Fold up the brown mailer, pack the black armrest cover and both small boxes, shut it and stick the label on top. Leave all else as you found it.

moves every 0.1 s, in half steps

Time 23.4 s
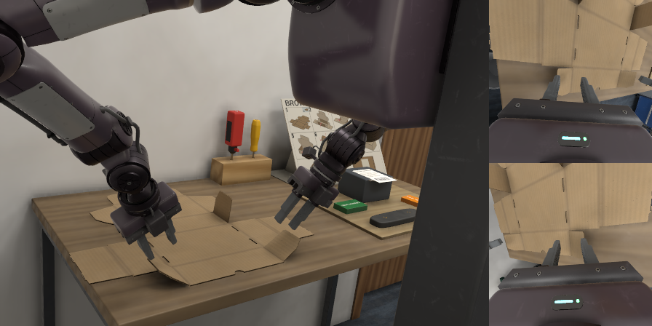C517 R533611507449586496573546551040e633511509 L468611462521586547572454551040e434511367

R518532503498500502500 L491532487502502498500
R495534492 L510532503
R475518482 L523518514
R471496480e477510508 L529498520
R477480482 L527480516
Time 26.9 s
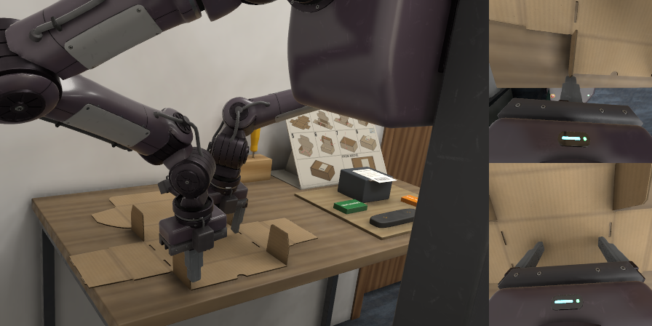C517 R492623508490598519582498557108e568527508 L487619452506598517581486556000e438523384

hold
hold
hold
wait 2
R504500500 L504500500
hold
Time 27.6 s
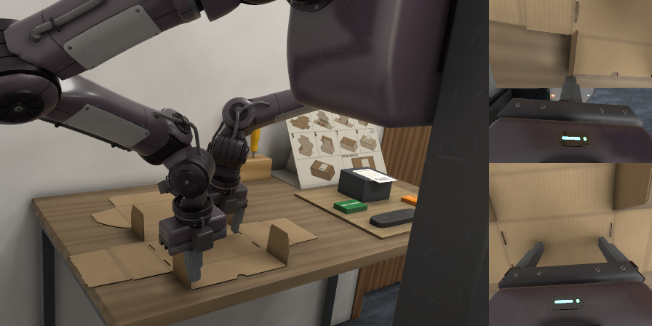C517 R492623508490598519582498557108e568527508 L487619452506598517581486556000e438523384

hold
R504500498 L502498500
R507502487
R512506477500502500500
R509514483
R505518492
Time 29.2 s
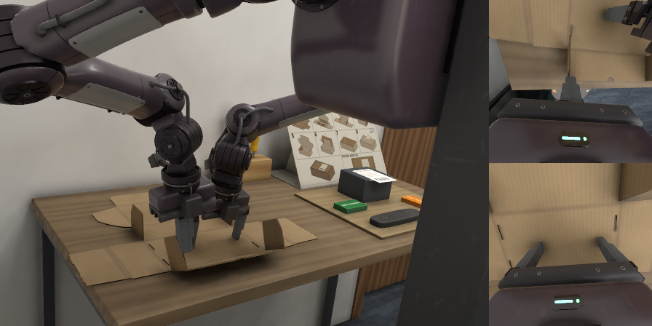C517 R493625505488598518583500556108e569528506 L480608460510599510582486556000e436520393

L455496563496500498500
L459510557496500498500
L467518542494500498500
L478522526e507500533
L487518509496502500500
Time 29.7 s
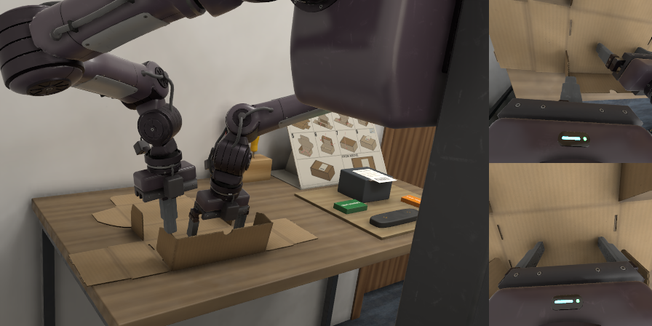C517 R493625505489598517583500556108e569528506 L472607474513599506582486556000e437519404

L494510498
L494494496
L488476505500500502500
L467470540506498504500
L450476572512498507500
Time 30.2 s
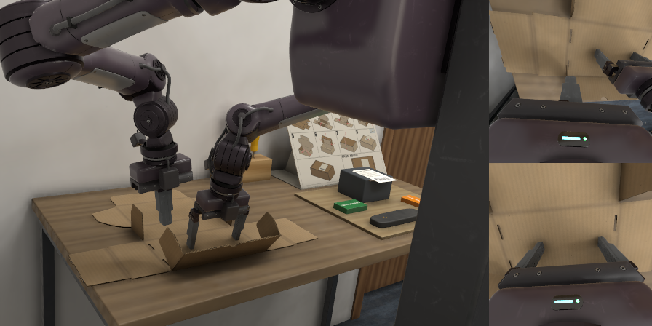C517 R493625505489598518583500556108e569528507 L468603478512599507582486556000e437517406

L438492596515498509500
L432508605517498513500
L427514609519498514500e522494556
L430518607519496514500e528494558
L436530595517496511500e536502559
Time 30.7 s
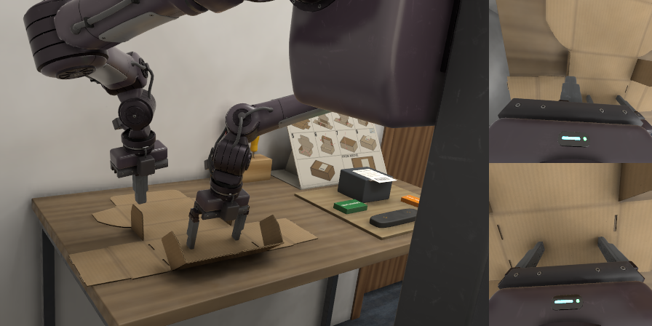C517 R493625505489598517583500556108e569528507 L449605506501597523582486556000e442515420

L448544576513498509500
L466550550510498507500
L484546521
L496530504
hold
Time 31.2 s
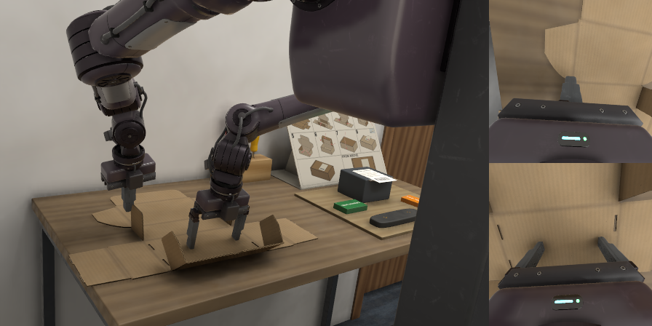C517 R493625505489598517583500556108e569528506 L441616518496596529582486556000e451518430

hold
hold
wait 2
L498502500
hold
hold
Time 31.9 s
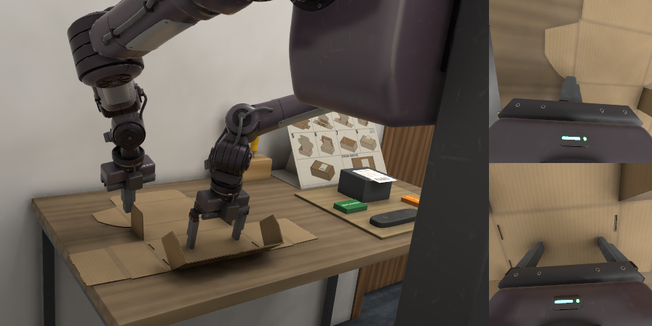C517 R493625505489598517583500556108e569528507 L441616518496596529582486556000e451519430

L500500500
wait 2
L500514500500502500500
L500528500500504500500
L502524496
L505510492
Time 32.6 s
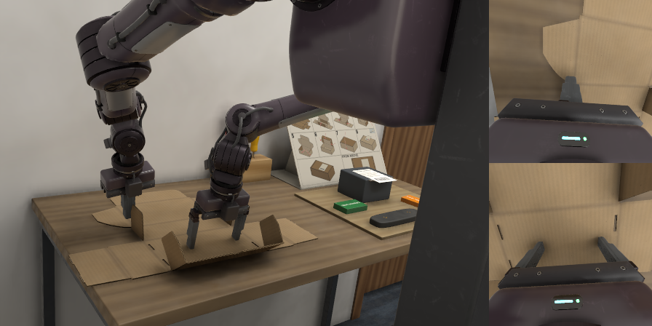C517 R493625505489598517583500556108e569528506 L441620518497596529583486555000e453520431

L507494487502500500500
L509482483504500502500
L514472475504498502500
L518466469506498504500
L523462462508500507500
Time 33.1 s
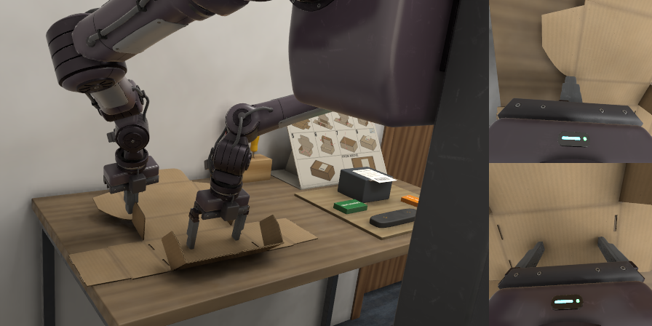C517 R493625505489598517583500556108e569528507 L443614514493594534582486555000e445520421

L532464450508500505500e461490437
L537476443508500505500e467492437
L539488437506500504500e477498440
L539502437504500502500e486504449
R506522498 L534510444502500502500e491504461
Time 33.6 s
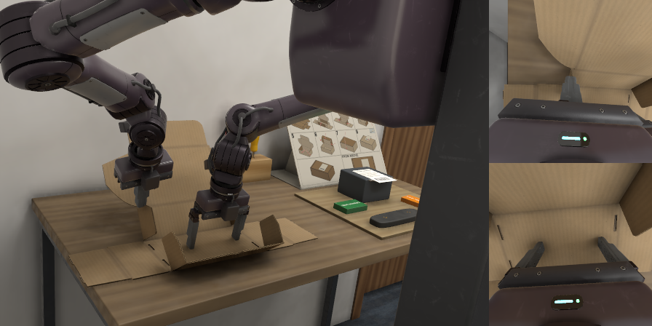C517 R492625505489598517583500556108e569528507 L451605503487590543582486555000e437518403

R506508498 L528518454
R506488498 L519522465
R504450498e497480512 L510520479
R502412500502500498460e500468522 L505516484
R514404501504502502460e514472525 L501514490
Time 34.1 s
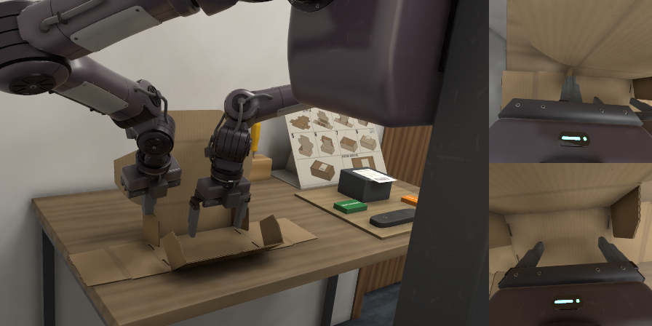C517 R493618505490598518583498556108e570525509 L456606495487589544583485554000e436518398

R532416504508502505460e534478527
R560442509515500509500e568486529
R583466510521500516500e600488528
R598480510525500518460e619486523
R596484509525500518472e617478515
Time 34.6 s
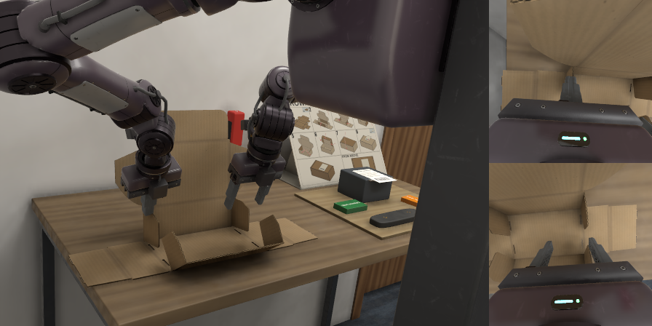C517 R510601507479592533583499555068e591521517 L456607495487589544583485554000e436518398

R574490504517500513500e592476509
R546492502509500509500
R520496502506500504500
hold
hold
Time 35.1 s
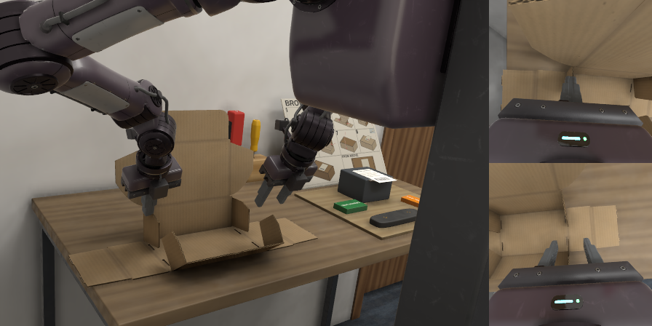C517 R521599508472587542583500555050e606516518 L456607495487589543583485555000e436518398

hold
hold
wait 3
R498500500
R496502500
hold
